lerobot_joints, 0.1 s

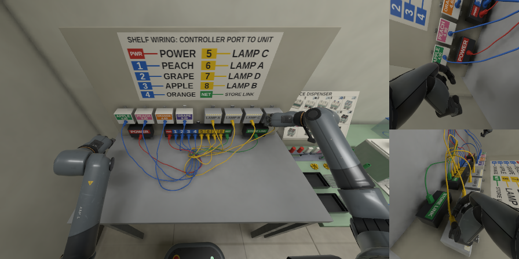R joints 12 49 7 97 77 -62 -99, 644 -425 165, 75 -17 -64, 15 98 -8, 1, tips 16 33 108, 25 55 109, 6 45 63, -14 44 56. L joints -11 14 4 131 -3 -66 -21, 498 401 140, 29 52 -81, -95 25 -17, 16, tips 17 -24 108, 26 -68 109, 6 -44 75, -13 -40 66. Torso joints 703. Base. Camera 134 -3 621, 71 -2 -70, -3 -100 0
{"right_j1.pos": 11.9, "right_j2.pos": 49.0, "right_j3.pos": 7.4, "right_j4.pos": 96.8, "right_j5.pos": 77.4, "right_j6.pos": -62.1, "right_j7.pos": -98.7, "right_grip.pos": 1, "right_thumb_x.pos": 15.8, "right_thumb_y.pos": 32.7, "right_thumb_z.pos": 108.4, "right_index_x.pos": 24.6, "right_index_y.pos": 54.8, "right_index_z.pos": 109.1, "right_middle_x.pos": 5.6, "right_middle_y.pos": 44.7, "right_middle_z.pos": 63.3, "right_ring_x.pos": -13.6, "right_ring_y.pos": 43.5, "right_ring_z.pos": 56.3, "left_j1.pos": -11.1, "left_j2.pos": 14.3, "left_j3.pos": 4.1, "left_j4.pos": 130.6, "left_j5.pos": -2.9, "left_j6.pos": -65.5, "left_j7.pos": -21.1, "left_grip.pos": 16, "left_thumb_x.pos": 17.2, "left_thumb_y.pos": -23.7, "left_thumb_z.pos": 108.1, "left_index_x.pos": 25.9, "left_index_y.pos": -68.2, "left_index_z.pos": 109.5, "left_middle_x.pos": 5.6, "left_middle_y.pos": -43.7, "left_middle_z.pos": 74.8, "left_ring_x.pos": -13.1, "left_ring_y.pos": -40.5, "left_ring_z.pos": 66.3, "t1.pos": 703.3, "forward.pos": 0.0, "left.pos": 0.0, "turn_left.pos": 0.0}

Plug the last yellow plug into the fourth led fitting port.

{"right_j1.pos": 13.1, "right_j2.pos": 48.9, "right_j3.pos": 6.7, "right_j4.pos": 95.6, "right_j5.pos": 77.3, "right_j6.pos": -62.2, "right_j7.pos": -99.0, "right_grip.pos": 0, "right_thumb_x.pos": 20.9, "right_thumb_y.pos": 53.6, "right_thumb_z.pos": 96.3, "right_index_x.pos": 23.2, "right_index_y.pos": 37.3, "right_index_z.pos": 95.6, "right_middle_x.pos": 5.6, "right_middle_y.pos": 44.7, "right_middle_z.pos": 63.4, "right_ring_x.pos": -13.6, "right_ring_y.pos": 43.5, "right_ring_z.pos": 56.4, "left_j1.pos": -11.0, "left_j2.pos": 14.3, "left_j3.pos": 4.1, "left_j4.pos": 130.5, "left_j5.pos": -2.9, "left_j6.pos": -65.6, "left_j7.pos": -21.1, "left_grip.pos": 16, "left_thumb_x.pos": 17.4, "left_thumb_y.pos": -23.2, "left_thumb_z.pos": 108.1, "left_index_x.pos": 26.0, "left_index_y.pos": -67.7, "left_index_z.pos": 109.4, "left_middle_x.pos": 5.6, "left_middle_y.pos": -43.7, "left_middle_z.pos": 74.4, "left_ring_x.pos": -13.3, "left_ring_y.pos": -40.7, "left_ring_z.pos": 66.2, "t1.pos": 703.3, "forward.pos": -0.2, "left.pos": 0.0, "turn_left.pos": -0.1}
